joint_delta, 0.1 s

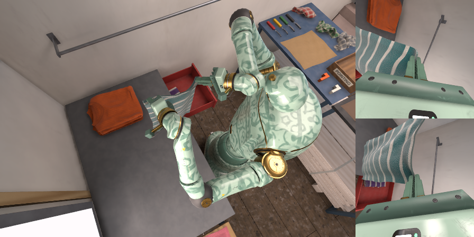R joints 142 13 -84 117 136 -142 74, 401 -38 1359, 86 -20 -47, 46 -10 88, 3. L joints 98 34 -50 95 102 -85 -48, 581 91 1361, 65 -60 -48, 35 -32 88, 3. Torso joints 360. Base. Camera 424 394 1996, 5 -36 -93, -99 -17 1

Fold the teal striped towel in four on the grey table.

R500500500500500500499499 L500500500500500500501499 B500500500
